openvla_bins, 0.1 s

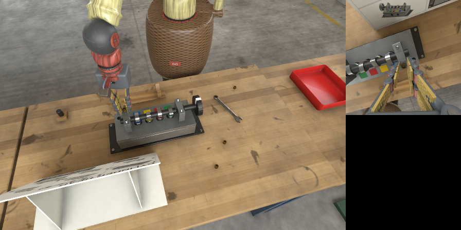R -174 -27 703, 0 58 81, -100 -2 2, 19. Base. Camera 705, -1 -58 -82

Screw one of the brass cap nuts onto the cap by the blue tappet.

128 128 128 128 102 91 37 128 128 128
